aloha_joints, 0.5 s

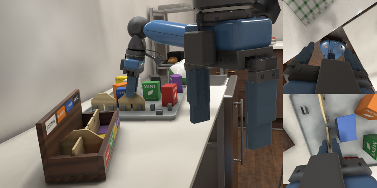R joints 37 6 98 0 -92 2, 430 -480 69, 16 -12 -98, -62 -78 0, 17. L joints -7 24 91 0 -115 7, 562 156 165, 0 0 -100, 0 -100 0, 94. Torso joints 841. Base. Camera 787 418 287, -39 -89 -23, -91 42 -8
[-0.123, 0.420, 1.583, 0.000, -2.004, 0.123, 1.00, 0.646, 0.109, 1.703, -0.002, -1.606, 0.029, 0.19, 0.841, 0.000, 0.000, 0.000]

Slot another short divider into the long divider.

[-0.123, 0.420, 1.583, 0.000, -2.004, 0.123, 1.00, 0.646, 0.109, 1.704, -0.002, -1.607, 0.029, 0.01, 0.841, 0.000, 0.000, 0.000]
